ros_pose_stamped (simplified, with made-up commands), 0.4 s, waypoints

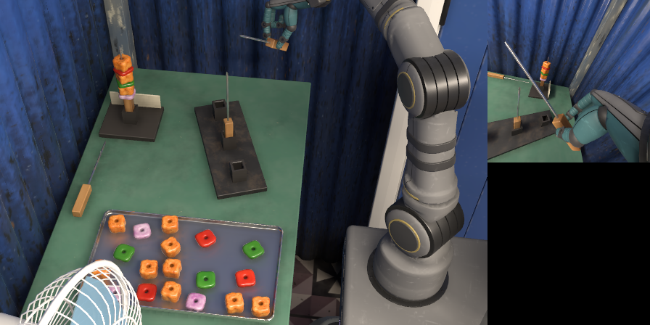R 354 -313 997, 18 33 -93, 87 -49 0, 5, tips 12 26 104, 14 49 106, 5 38 53. Base. Camera 260 753 1814, 10 -67 -74, -99 -14 0
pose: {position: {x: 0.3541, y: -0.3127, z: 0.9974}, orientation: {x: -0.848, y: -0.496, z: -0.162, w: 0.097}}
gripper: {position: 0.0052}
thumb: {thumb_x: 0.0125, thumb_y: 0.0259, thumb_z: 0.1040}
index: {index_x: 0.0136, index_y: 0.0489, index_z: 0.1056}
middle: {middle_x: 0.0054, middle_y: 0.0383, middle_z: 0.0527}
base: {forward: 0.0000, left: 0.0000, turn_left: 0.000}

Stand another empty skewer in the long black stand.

pose: {position: {x: 0.4412, y: -0.3098, z: 1.0408}, orientation: {x: -0.863, y: -0.364, z: -0.324, w: 0.137}}
gripper: {position: 0.0000}
thumb: {thumb_x: 0.0154, thumb_y: 0.0506, thumb_z: 0.0939}
index: {index_x: 0.0183, index_y: 0.0233, index_z: 0.0930}
middle: {middle_x: 0.0054, middle_y: 0.0378, middle_z: 0.0533}
base: {forward: 0.0001, left: 0.0000, turn_left: 0.000}
